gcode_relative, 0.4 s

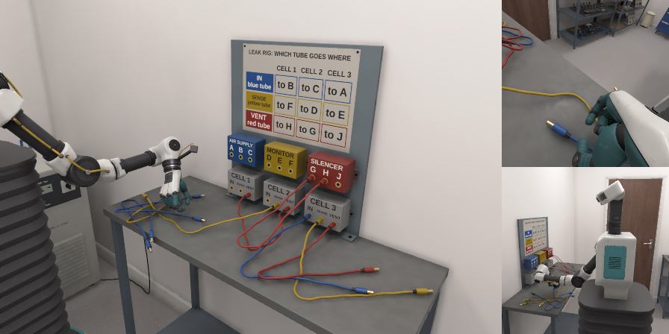R 443 -448 43, 22 -35 -91, -94 -33 -10, 11, tips 17 29 107, 18 66 108, 7 44 74, -10 40 66, -21 39 59. Base. Camera -385 -1276 636, 77 52 -36, 56 -83 1

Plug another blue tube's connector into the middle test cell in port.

G91 G1 X6.6 Y-16.6 Z-15.8 A0.7 B-0.2 C1.0 S11.1
